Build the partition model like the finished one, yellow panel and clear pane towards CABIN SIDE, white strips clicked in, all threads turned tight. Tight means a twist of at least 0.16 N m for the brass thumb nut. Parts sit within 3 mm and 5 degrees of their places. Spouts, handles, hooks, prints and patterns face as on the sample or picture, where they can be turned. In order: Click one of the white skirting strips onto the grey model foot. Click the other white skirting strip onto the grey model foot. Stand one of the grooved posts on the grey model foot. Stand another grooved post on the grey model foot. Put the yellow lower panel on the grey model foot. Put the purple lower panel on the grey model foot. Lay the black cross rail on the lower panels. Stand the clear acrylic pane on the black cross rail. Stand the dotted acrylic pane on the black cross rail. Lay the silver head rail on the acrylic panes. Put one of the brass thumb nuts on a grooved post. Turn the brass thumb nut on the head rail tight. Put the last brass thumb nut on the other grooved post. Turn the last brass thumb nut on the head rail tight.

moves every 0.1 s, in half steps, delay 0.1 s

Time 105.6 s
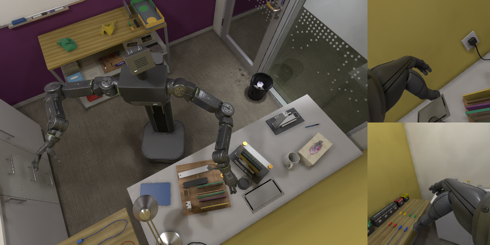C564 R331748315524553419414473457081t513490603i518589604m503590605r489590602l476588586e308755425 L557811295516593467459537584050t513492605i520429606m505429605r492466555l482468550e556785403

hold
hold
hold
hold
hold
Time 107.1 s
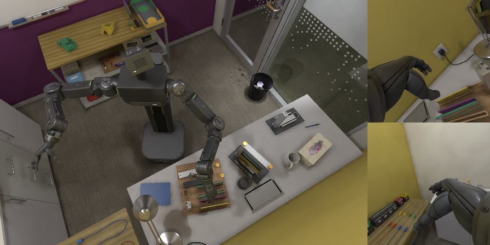C564 R331749314524553419414473457081t513490603i518589604m503590605r489590602l476588586e308755425 L524811283506599486472516595050t513492605i520429606m505429605r492466555l482468550e540790381

L381520462519518508500e426474432
L402540469516516505500e434482448
L438556481512510504500
L469558490
L491542498
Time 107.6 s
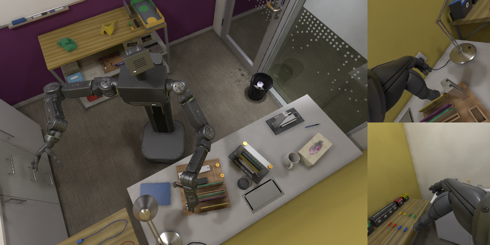C564 R330749314524553419414474457081t513490603i518589604m503590605r489590602l476588586e308755425 L500817275500600500484500599050t513492605i520429606m505429605r492466555l482468550e525787368

L500524503
hold
hold
hold
L502514501
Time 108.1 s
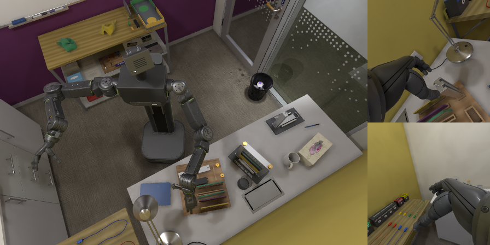C564 R330749314524553419414473457081t513490603i518589604m503590605r489590602l476588586e308755425 L499822275500600501485499599050t513492605i520429606m505429605r492466555l482468550e523789368

L503530503
L502548504498498499500
L503556505
L502558504
L503554503499498502500
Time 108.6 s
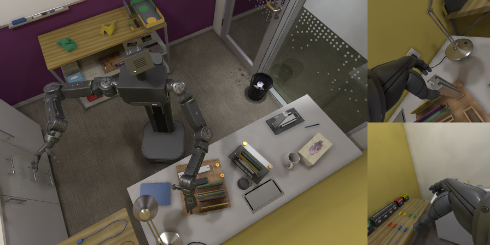C564 R330749314524553419414473457081t513490603i518589604m503590605r489590602l476588586e308755425 L499829275500600500484500599050t513492605i520429606m505429605r492466555l482468550e522791369

L503546503
L503536503
L502522504
hold
L500502503
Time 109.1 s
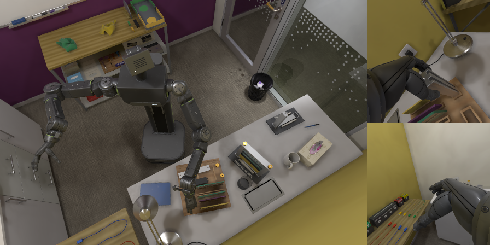C564 R330749314524553419414473457081t513490603i518589604m503590605r489590602l476588586e308755425 L500839275500600500483500599050t513492605i520429606m505429605r492466555l482468550e521795370

hold
hold
Lt500496500i500504500m500505501
hold
Lt500496500i500504500m500505500
Lt500496500i500505500m500506500
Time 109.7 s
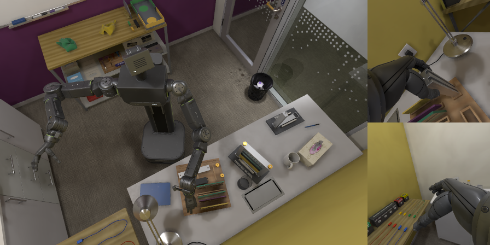C564 R330749314524553419414473457081t513490603i518589604m503590605r489590602l476588586e308755425 L500839275500600500483500599044t513489605i520433606m505434606r492466555l482468550e521795370

Lt500496500i500506500m500506500
Lt500496500i500506500m500506500
Lt500501500i500506500m500500499
Lt500492499i499504499m500504498
Lt502478495i498510497m500510496r500500498l501499498
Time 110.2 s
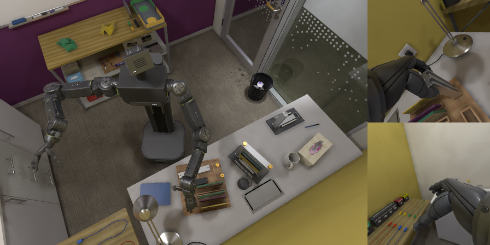C564 R330749314524553419414473457081t513490603i518589604m503590605r489590602l476588586e308755425 L500839275500600500483500599037t513488605i521439606m505438605r492466555l482468550e521795370

Lt503465488i498515495m499516494
Lt504464487i498517495m499517494r500500497
Lt504464487i498519495m499518494l500500498
Lt503465487r500500498
Lm500519493r500500498l500500498
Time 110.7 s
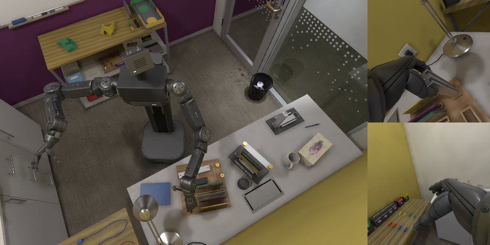C564 R330749314524553419414473457081t513490603i518589604m503590605r489590602l476588586e308755425 L500839275500600500483500599033t513485604i520439605m505439605r492466552l482467547e521795370

Li498519494r500500498l501500498
hold
L502496501r500500498l500499498
L502484501
L502470501
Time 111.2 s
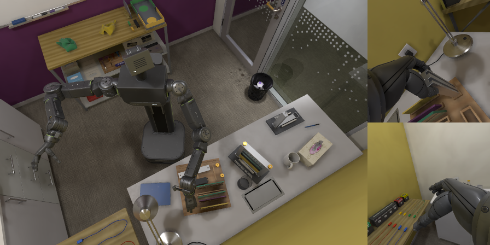C564 R330749314524553419414473457081t513490603i518589604m503590605r489590602l476588586e308755425 L500839275500600500483500599033t513485605i520439605m505439605r492466550l482466545e521795370

L500456503r500499498l500499499
L500446503
L502428504
L500408503
L502386501
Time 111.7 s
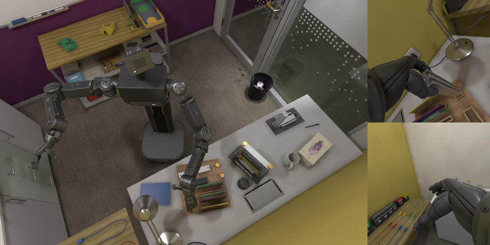C564 R330749314524553419414473457081t513490603i518589604m503590605r489590602l476588586e308755425 L500828275500600500483500599033t513485605i520439605m505439605r492465548l482465543e522792369

L502372501r500499499e513436477
L502362501e520414475
L502360504e523402478
L503360505500502500500e522394482
L504362508500504500500e519392487
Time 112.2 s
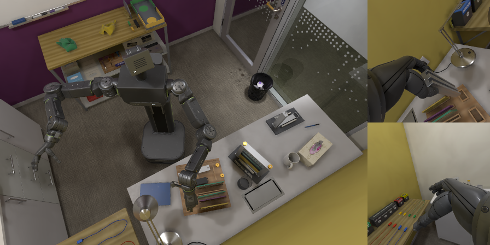C564 R330749314524553419414473457081t513490603i518589604m503590605r489590602l476588586e308755425 L499802275500600499483501599033t513485605i520439605m505439605r492464547l482465543e526779366

L506364512499512504500e521392494
L507370516498522506500e528402507
Re501500496 L509396523495530509500e535424518
L511426527494534511500e538450526
L511460524494532511500e535474526
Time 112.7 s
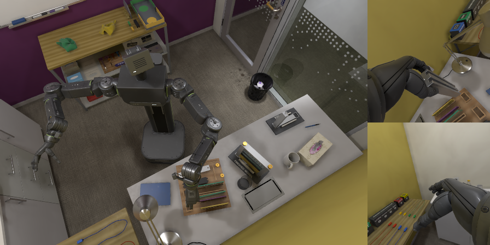C564 R330749314524553419414473457081t513490603i518589604m503590605r489590602l476588586e308755425 L500776277497600498496502600033t513485605i520439605m505439605r492464547l482465543e532758366

L508480519495526509500e525488517
L506492512498516506500
L502496507
hold
hold
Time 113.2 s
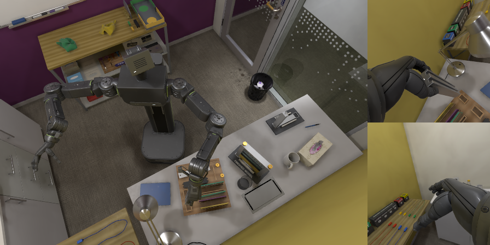C564 R331749314524553419414473457081t513490603i518589604m503590605r489590602l476588586e308756425 L501773280492600496510505599033t513485605i520439605m505439605r492464547l482465543e537755370

hold
hold
B499504503
B498510508
B497518514
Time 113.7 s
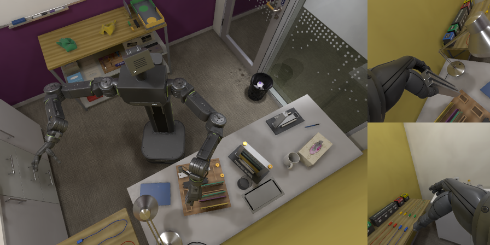C564 R331749314525553419414474457081t513490603i518589604m503590605r489590602l476588586e309756425 L502772280492600496510505599033t513485605i520439605m505439605r492464547l482465543e538755370

B496525520
B494533526
B492539532
B491545536
B490550540
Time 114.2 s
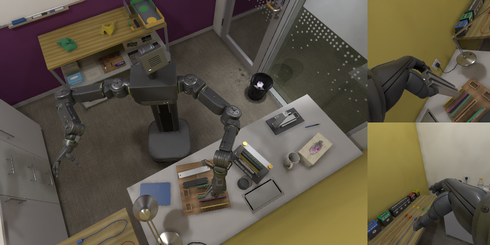C564 R362749307532553421418474449081t513490603i518589604m503590605r489590602l476588586e326756417 L535773290492600496500505600033t513485605i520439605m505439605r492464547l482465543e559755381

B488555544
B487559548
B486563551
B486566553
B485568555
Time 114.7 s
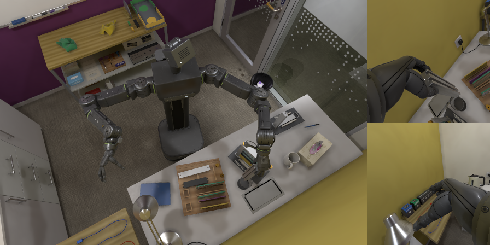C564 R419749303546553428429474435081t513490603i518589604m503590605r489590602l476588586e363756405 L593773316493600494483505598033t513485605i520439605m505439605r492464547l482465543e599755409

B485569556
B485570557
B485569556
B485568555
B485566553
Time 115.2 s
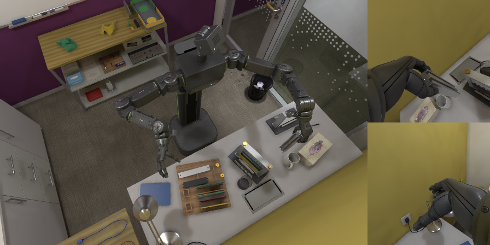C564 R488749310559553439444473422081t513490603i518589604m503590605r489590602l476588586e411756398 L655773360494600493463505593033t513485605i520439605m505439605r492464547l482465543e641755452

Lt502465487i499518495 B486563551
B487560548
B489556545
B490551541
B491545537
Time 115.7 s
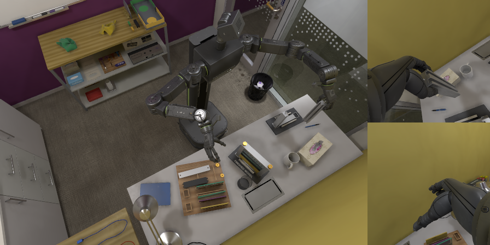C564 R545748329569553451459473413081t513490603i518589604m503590605r489590602l476588586e455756402 L700773408495600492447505584033t511485604i521440605m506439605r492464547l482465543e671755497

Lt505465487i497517495 B492539532
B493533527
B495526521
B497519515
B498511509
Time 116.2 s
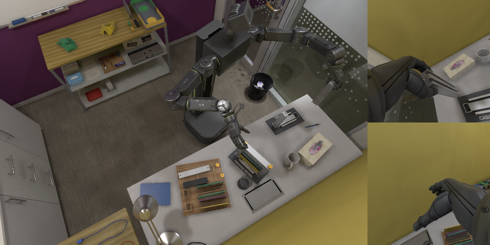C564 R575748344574553458468473409081t513490603i518589604m503590605r489590602l476588586e480756407 L722773439496600491438505578033t511485604i521440605m506439605r492464547l482465543e684755526

Lt506464487
hold
hold
hold
hold
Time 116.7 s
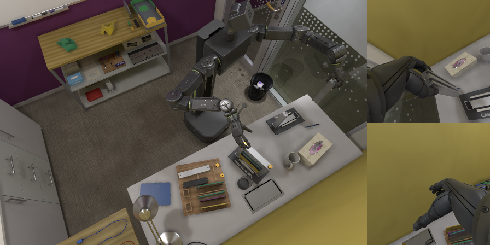C564 R577749345575553459469474409081t513490603i518589604m503590605r489590602l476588586e484756408 L723772441497600491437505578033t513485605i521440605m506440605r492464547l482465543e686755530

hold
hold
hold
hold
L494500508497506500500
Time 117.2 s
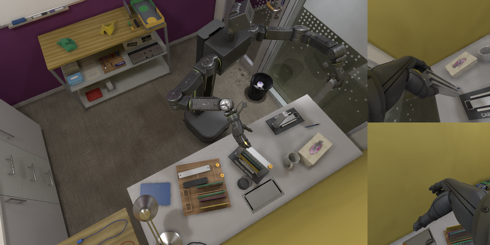C564 R578749345575553459469473409081t513490603i518589604m503590605r489590602l476588586e484756408 L723773441497600491437505578033t513485605i521440605m506440605r492464547l482465543e686755530

L492506516494514501500
L489522527492524504500
L486542533489532504500
L488570531489530504500
L490594525490524502500
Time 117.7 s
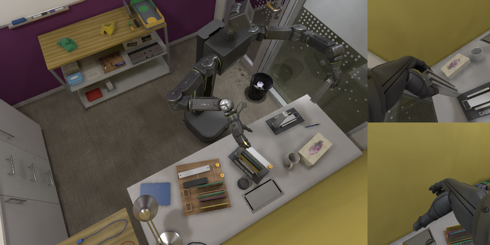C564 R578749345575553459469473409081t513490603i518589604m503590605r489590602l476588586e484756408 L721777445494599487449508585033t513485605i521440605m506440605r492464547l482465543e686758536

L492608516493516502500
L494614511496510502500
L495614506
L498612506e494536511
L499610504
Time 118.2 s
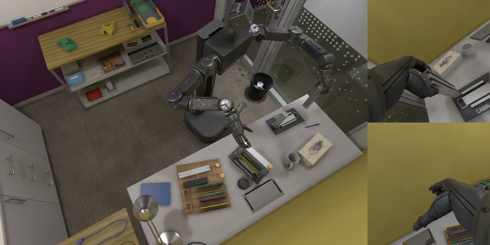C564 R578749345575553459469473409081t513490603i518589604m503590605r489590602l476588586e484756408 L720798447491598484457511590033t513485605i521440605m506440605r492464547l482465543e685769543

L497608503
L499608502
L499604502
L499592502
L497572503
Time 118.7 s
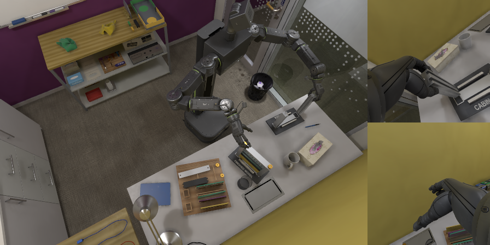C564 R578749345575553459469473409081t513490603i518589604m503590605r489590602l476588586e484756408 L720823447491598484457510590033t513485605i521440605m506440605r492464547l482465543e684776543

L497544503
hold
hold
hold
hold
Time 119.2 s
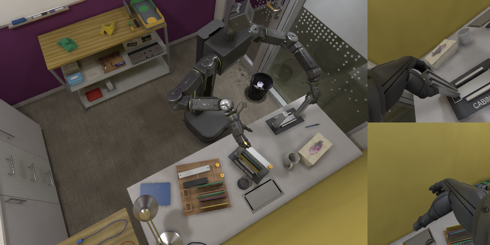C564 R578749345575553459469473409081t513490603i518589604m503590605r489590602l476588586e484756408 L720831447491598484457511590033t513485605i521440605m506440605r492464547l482465543e683781542

Ll501502502
hold
Ll501502502
Ll501502501
Ll501501501
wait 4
L502506507
L504512508499500502500
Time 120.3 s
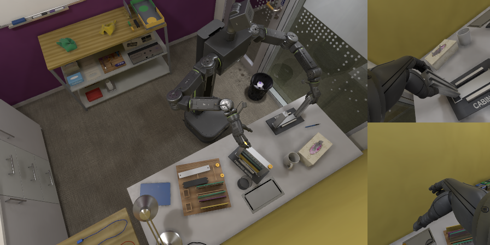C564 R578749345575553459469473409081t513490603i518589604m503590605r489590602l476588586e484756408 L720831447491598484457511590033t513485605i521440605m506440605r492464547l483468546e683781542

L504516508
L502514504
L500512503
L499508504
L502504510
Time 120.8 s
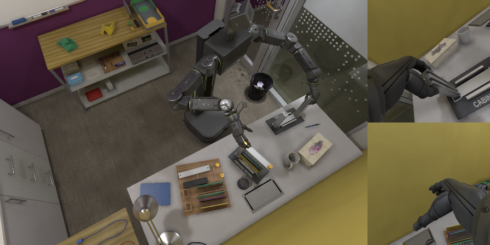C564 R578749345575553459469473409081t513490603i518589604m503590605r489590602l476588586e484756408 L721834448490598484457511590033t513485605i521440605m506440605r492464547l483468546e682782542

L506502515
L507500516503500500500
L506498512504500498500
L497498497509500495500
L488498483516500490500
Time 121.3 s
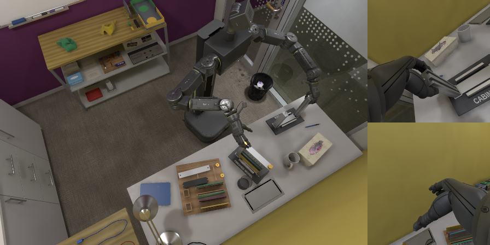C564 R578749345575553459469473409081t513490603i518589604m503590605r489590602l476588586e484756408 L722835450491598485457510590033t513485605i521440605m506440605r492464547l483468546e682782543

L483500470521500486500
L483500468523500488500
L486502476519500490500
L491502485
L495502493507500495500
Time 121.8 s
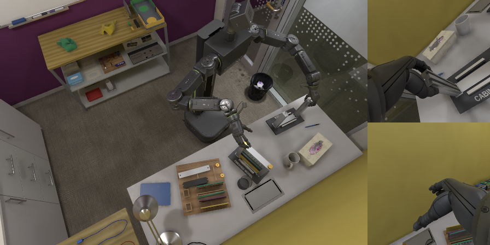C564 R578749345575553459469473409081t513490603i518589604m503590605r489590602l476588586e484756408 L720836445498600498458501591033t513485605i521440605m506440605r492464547l483468546e683781536

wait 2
L499498502500500500500
hold
L497498503
L496498502
L493498499501500498500
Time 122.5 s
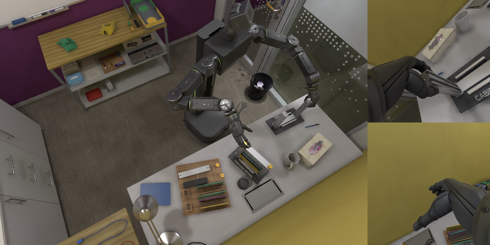C564 R578749345575553459469473409081t513490603i518589604m503590605r489590602l476588586e484756408 L719836444500600501458499591033t513485605i521440605m506440605r492464547l483468546e683781534

L493500496503500497500e500494490
L491500495504500495500
L491500495505500494500
L490500497
L493502496504502495500
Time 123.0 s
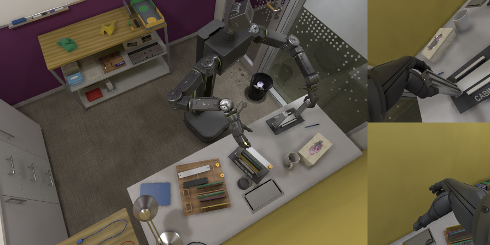C564 R578749345575553459469473409081t513490603i518589604m503590605r489590602l476588586e484755408 L718837443502600502458499591033t513485605i521440605m506440605r492464547l483468546e683780533

L494506501
L497508500
hold
hold
hold
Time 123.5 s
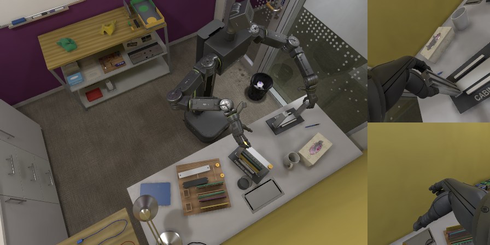C564 R578749345575553459469473409081t513490603i518589604m503590605r489590602l476588586e484755408 L717838443504600504458498591033t513485605i521440605m506440605r492464547l483468546e682780532

Lt503472492i498513497m499514495l500501500
Lt501490499i499505500m500505499l499500500
Lt500501500i500499500m500499500l500499500
Lt500501500i500499500l500499500
Lt500501500i500498500m500498500l501500500
Lt500501500i500498500m500498500
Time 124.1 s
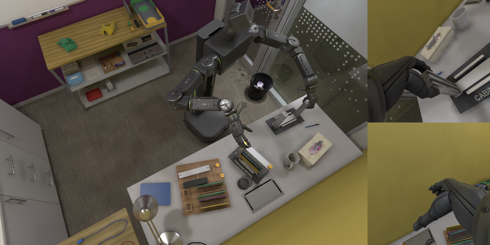C564 R578749345575553459469473409081t513490603i518589604m503590605r489590602l476588586e484755408 L717838443504600504458498591038t514488605i520438606m506438605r492464547l482468545e682780532

Lt500504500i500495500m500494500r500501501l501500501
Lt499508500i500490500m500490500r500502503l500500503
Lt499506500r500501505
hold
Lt500500499r500500502l500499502
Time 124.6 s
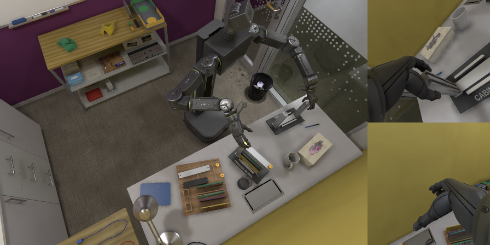C564 R578749345575553459469473409081t513490603i518589604m503590605r489590602l476588586e484755408 L717838443504600504458498591055t513495605i520428606m506428605r492466551l482468548e682780532

L499496504r500500502l500500501
L499492504t500499500l500500501
L499480502r500500502l500500501
L499464502
L499436502r500500502
L500410503498498499500
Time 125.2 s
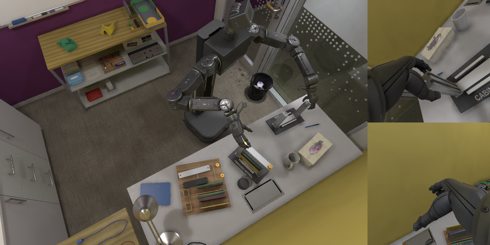C564 R578749345575553459469473409081t513490603i518589604m503590605r489590602l476588586e484755408 L717835443504600504458498591055t513494605i520427606m506427605r492466554l482468550e683779533

L502390501493496496500
L503382500486494491500
L508402499477490484500
L511430496471486479500e503486534
L514460496466484475500
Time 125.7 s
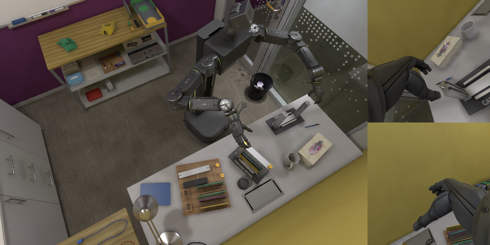C564 R578749345575553459469473409081t513490603i518589604m503590605r489590602l476588586e484755408 L718815442509600498455506589055t513494605i520427606m506427605r492466555l482467550e685773537

L515478494466486475500
L511492496471488479500
L508496496477492484500
L503498500486494491500
hold
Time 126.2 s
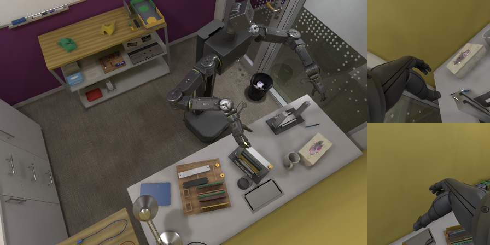C564 R578749345575553459469473409081t513490603i518589604m503590605r489590602l476588586e484755408 L722809440526594479450532581055t513494605i520427606m506427605r492466555l482467550e684775543

L499500502
hold
hold
hold
B501498498
B502492491
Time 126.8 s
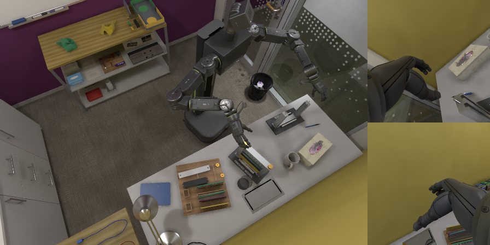C564 R578749345575553459469473409081t513490603i518589604m503590605r489590602l476588586e484755408 L722809440528593476449535579055t513494605i520427606m506427605r492466555l482467550e684776543

B504483481
B507474471
B509465461
B510457452
B511451445
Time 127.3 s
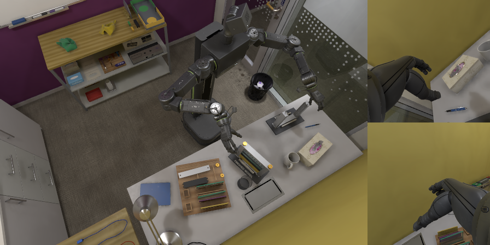C564 R558748336571553453461473412081t513490603i518589604m503590605r489590602l476588586e469755406 L709810418525593474456535583055t513494605i520427606m506427605r492466555l482467550e680776524

B513445439
B513441434
B514437430
B514435427
B514434426
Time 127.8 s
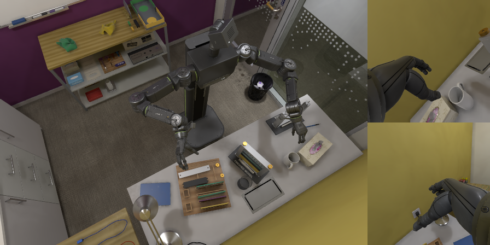C564 R497749317558553438442473423081t513490603i518589604m503590605r489590602l476588586e426755406 L663810362519593469476535591055t513494605i520427606m506427605r492466555l482467550e659776472

B514434427
B514436429
B513439432
B512444436
B511449443
